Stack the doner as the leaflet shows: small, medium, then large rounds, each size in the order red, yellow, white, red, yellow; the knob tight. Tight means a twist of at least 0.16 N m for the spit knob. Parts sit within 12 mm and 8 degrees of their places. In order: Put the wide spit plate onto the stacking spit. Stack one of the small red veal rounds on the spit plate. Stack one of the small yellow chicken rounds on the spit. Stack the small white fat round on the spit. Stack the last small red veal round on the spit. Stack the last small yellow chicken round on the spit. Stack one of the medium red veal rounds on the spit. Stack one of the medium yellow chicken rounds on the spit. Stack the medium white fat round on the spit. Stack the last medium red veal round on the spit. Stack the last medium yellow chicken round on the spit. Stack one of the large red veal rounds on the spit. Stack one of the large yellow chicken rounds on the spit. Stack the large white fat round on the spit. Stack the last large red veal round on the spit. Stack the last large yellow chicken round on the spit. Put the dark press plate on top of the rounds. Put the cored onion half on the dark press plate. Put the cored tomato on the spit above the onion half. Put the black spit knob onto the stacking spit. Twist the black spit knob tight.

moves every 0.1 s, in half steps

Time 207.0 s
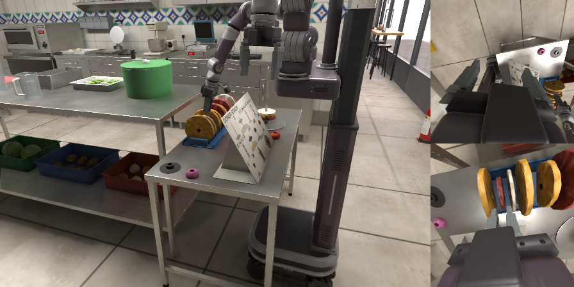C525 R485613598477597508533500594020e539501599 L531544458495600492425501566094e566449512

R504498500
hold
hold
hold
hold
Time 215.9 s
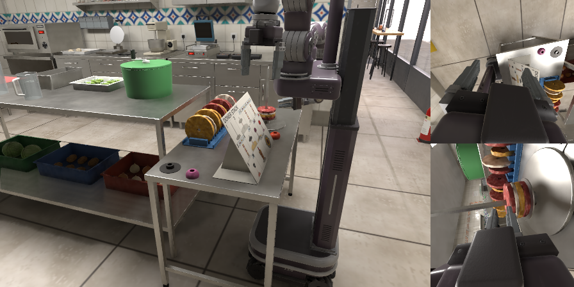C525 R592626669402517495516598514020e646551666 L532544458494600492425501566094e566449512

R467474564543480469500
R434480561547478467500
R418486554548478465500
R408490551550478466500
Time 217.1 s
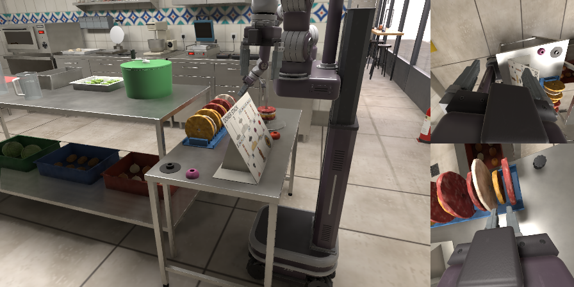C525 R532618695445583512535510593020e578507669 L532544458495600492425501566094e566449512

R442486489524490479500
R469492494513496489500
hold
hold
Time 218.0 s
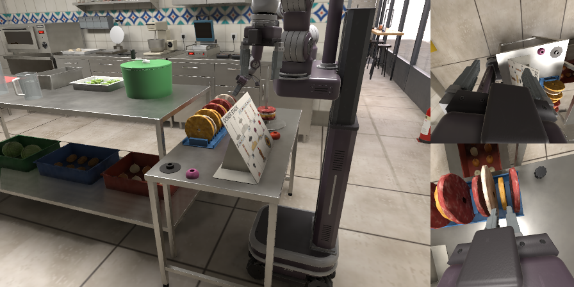C525 R526618694450585517533500594020e570505662 L532544458495600492425501566094e566449512

R479542513
R470552512
R469554510
R472548509
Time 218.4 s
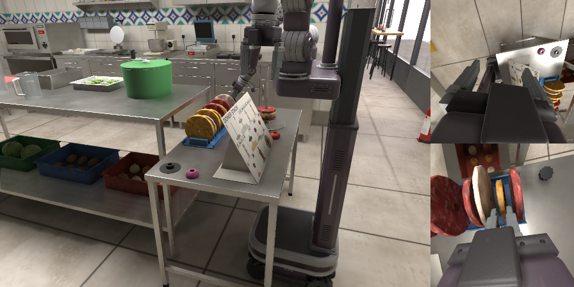C525 R520628697450585516533501595020e565516664 L532544458495600492425501566094e566449512

R478538506
R485528505
R493514505
R497504501500500500480
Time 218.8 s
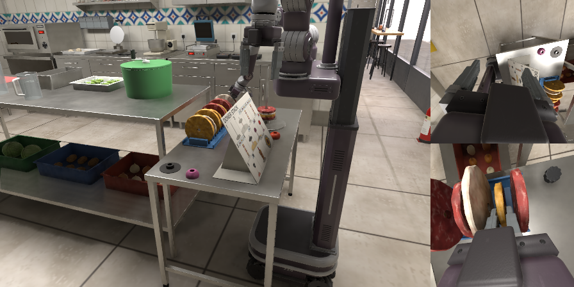C525 R517635698450585517533501595020e563523665 L531544458495600492425501566094e566449512

hold
hold
hold
R500492500
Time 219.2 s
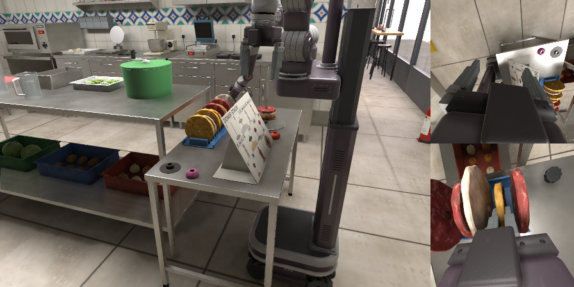C525 R516635698451585517533501595015e562523665 L532544458495600492425501566094e566449512

R500462500
R503426499
R511394497502498501500
R518378492501498503500
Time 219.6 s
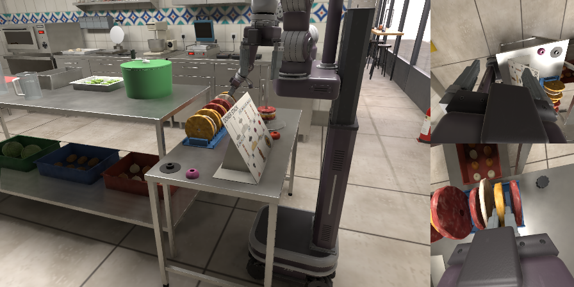C525 R518618698450585517532500595015e564510664 L531544458495600492425501566094e566449512

R527374490500500504500
R533376487501500505500
R540378486502500508500
R546380485501500510500
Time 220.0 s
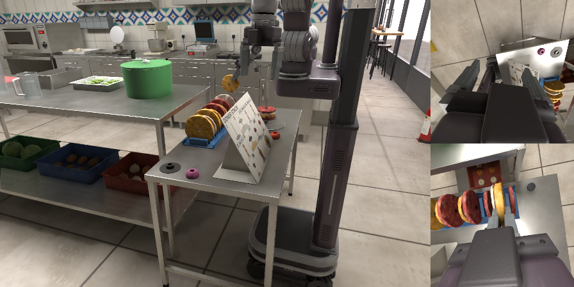C525 R526591695446582519533500594015e573486657 L532544458495600492425501566094e566449512

R555386481496500514500
R562394476489502519500
R569412468475508527500
R570432459461514535500
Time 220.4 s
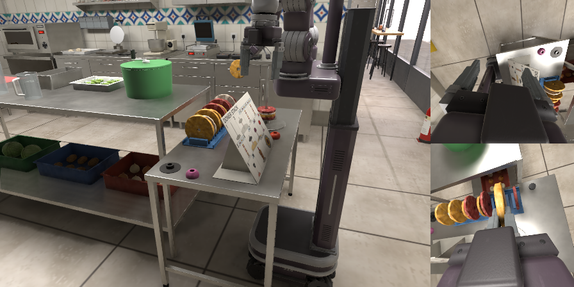C525 R538572690436575515535512593015e588469650 L532544458495600492425501566094e566449512

R566446457453518537500
R563454458449518535500
R562462457448518534500
R563466458448518534500
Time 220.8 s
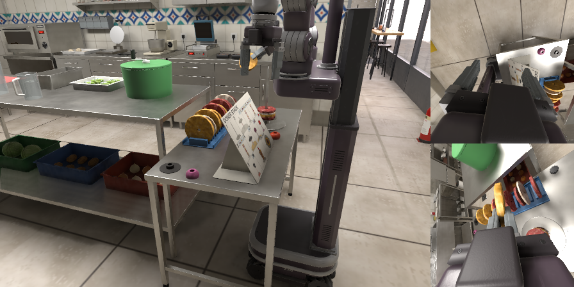C525 R554561680417556499538557572015e601466651 L532544458495600492425501566094e566449512

R563474458448516534500
R562480460448516534500
R564486461446518533500
R568492463446518533500
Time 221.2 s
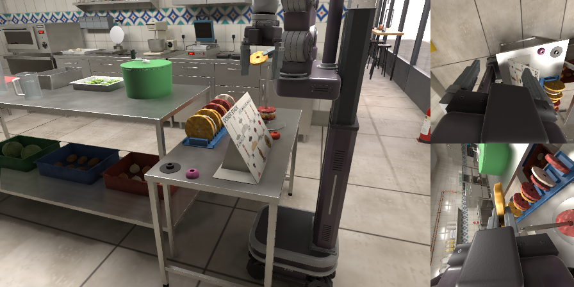C525 R566558672407535494529585544015e616472657 L532544458495600492425501566094e566449512

R566506462446516533500
R559520465450516531500
R542528471459514527500
R525530477468510519500
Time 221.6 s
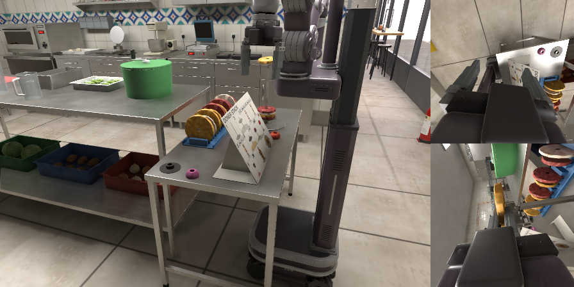C525 R580562665400509498509599505015e635487662 L532544458495600492425501566094e566449512

R509520484482504511500
R501506494494500503500
hold
hold
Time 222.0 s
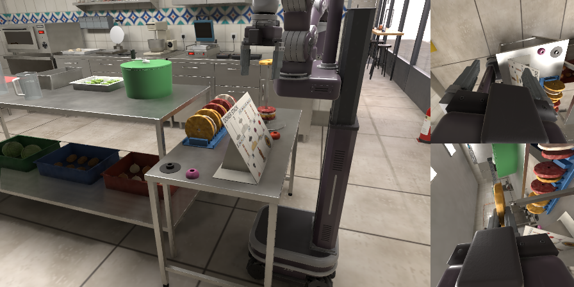C525 R581564664400507498507600500015e639492663 L532544458495600492425501566094e566449512

R497504498
R497514498
R497530501
R497546501
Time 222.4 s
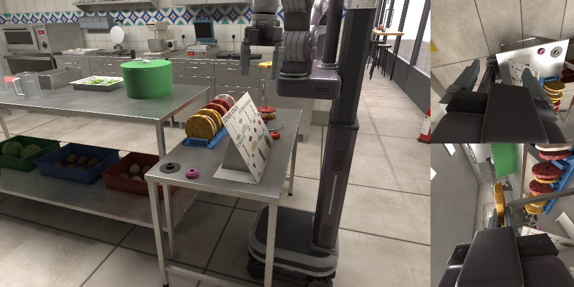C525 R580569664400507498507600500015e639496665 L532544458495600492425501566094e566449512

R498568499
R498590499
R498608499
R498616499
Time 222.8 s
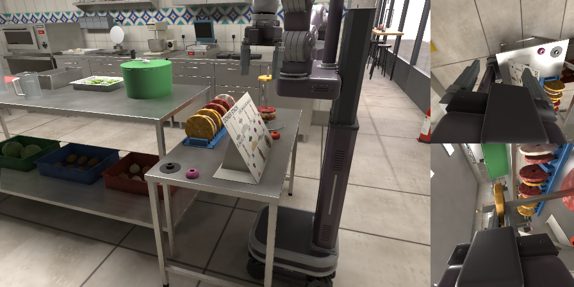C525 R580590664400506498506600500015e642515670 L532544458495600492425501566094e566449512

R498622499
R498620499
R498614499
R497606498
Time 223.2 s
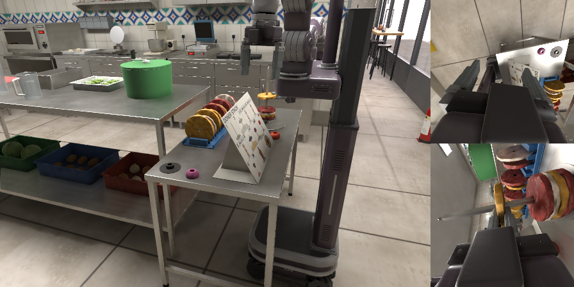C525 R581616664400506498506600500015e643542671 L532544458495600492425501566094e566449512

R498580499
R499554497499502497510
R497530498501502498506
R498512499
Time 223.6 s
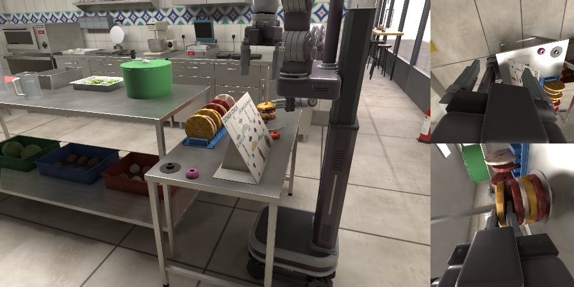C525 R580626663400506499506600500021e641555668 L532544458495600492425501566094e566449512

hold
hold
hold
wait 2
R525496501
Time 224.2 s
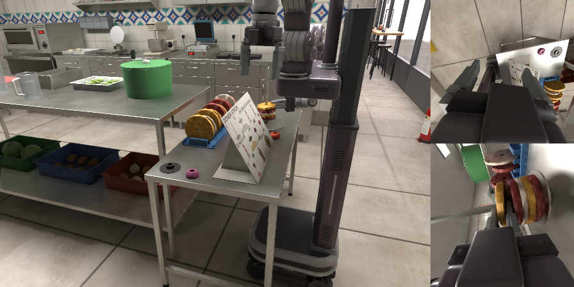C525 R580626663400507499507600500021e642555668 L532544458495600492425501566094e566449512

R552492507502498497500
R550476534516492488500
R527460562530486480500
R475458576541482473500
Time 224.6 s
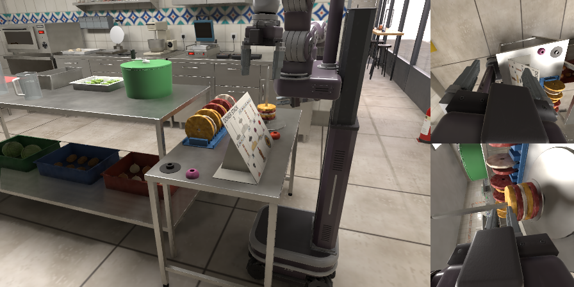C525 R590622670401515495515598512021e645545670 L532544458494600492425501566094e566449512

R428464581549480468500
R400476574549478468500
R390484563549480468500
R382488552549482468500
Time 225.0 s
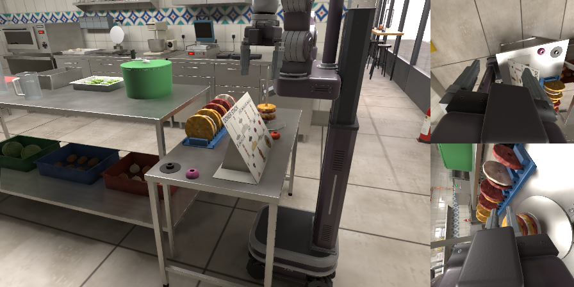C525 R570616687409541490532581549021e621525681 L532544459495600492425501566094e566449512

R380488544549482468500e362430494
R379490534550482466500
R376492523551482465500
R381494503551482465500
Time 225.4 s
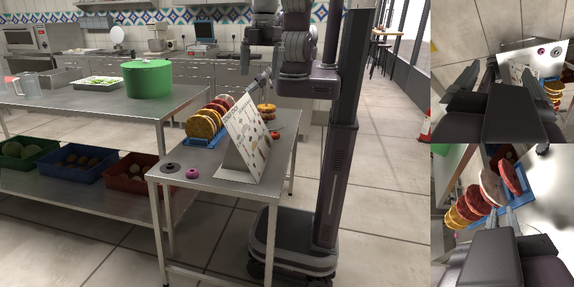C525 R543614695424565498539548578021e591511678 L532544458495600492425501566094e566449512

R390494478549482464500
R417496447543484462500
R443502427535486463500
R466510432526488471500
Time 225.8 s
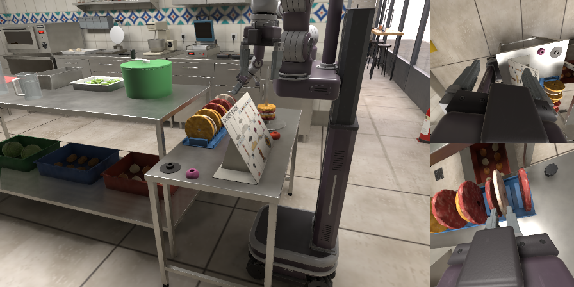C525 R523614686444582513536510593021e568501661 L531544458495600492425501566094e566449512

R479514449515490481500
R492510474508494491500
hold
hold
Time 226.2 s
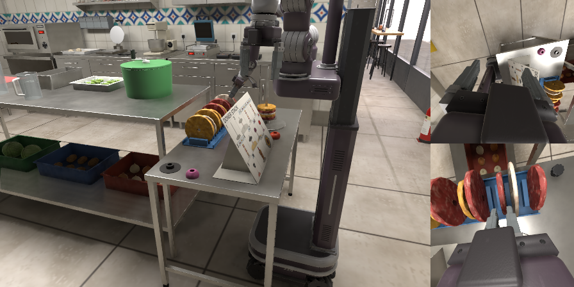C525 R520616679451585517532500595021e564501653 L532544458495600492425501566094e566449512

hold
hold
hold
R494510503
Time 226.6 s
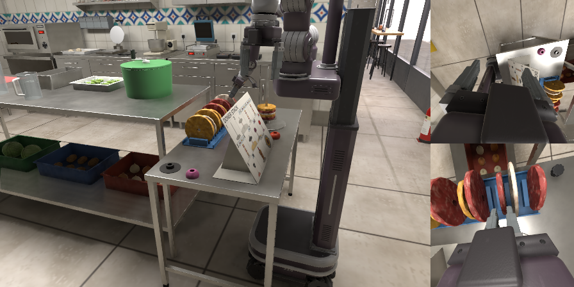C525 R520616679451585517532500595021e564501653 L532544458495600492425501566094e566449512

R484524507
R476540509
R471550511
R476546509
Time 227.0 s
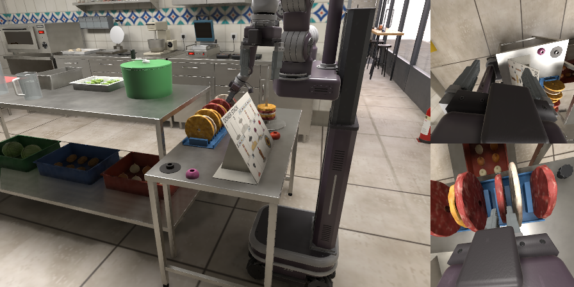C525 R515626681451585517532500595021e560510655 L531544458495600492425501566094e566449512

R482534508
R491516504
R497504501500502500479
hold
